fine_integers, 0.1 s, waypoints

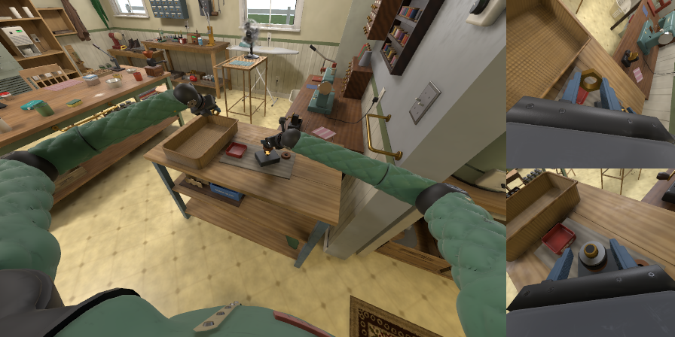R 884 27 956, 70 46 -55, 55 -84 0, 68. L 902 307 1088, 73 -20 -65, 10 -91 39, 35. Base. Camera 146 14 1486, 69 9 -71, 13 -99 0
88375,2687,95646,-24464,-7300,-13126,6835,90186,30718,108780,25619,3537,10914,3515,0,0,0

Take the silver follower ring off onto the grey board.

88440,2786,95156,-24476,-7232,-13180,6534,90130,30711,108834,25700,3545,10773,0,5,0,-7
